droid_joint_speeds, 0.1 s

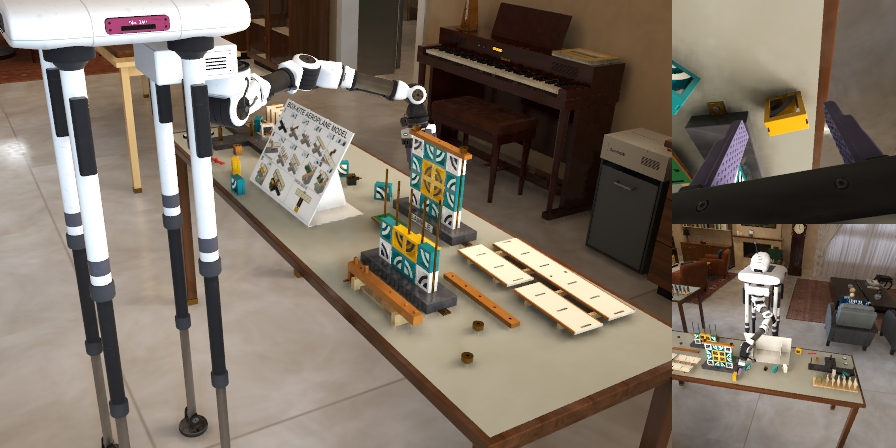R joints -34 95 110 60 64 69 -119, 902 21 103, 4 -22 -98, 99 16 1, 73. Torso joints 681. Base. Camera -382 -1690 883, 45 79 -43, 87 -49 2

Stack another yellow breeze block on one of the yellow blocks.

[0.03, -0.02, 0.02, -0.04, 0.00, 0.01, -0.07, 0.33, 0.001, 0.000, 0.000, 0.00]
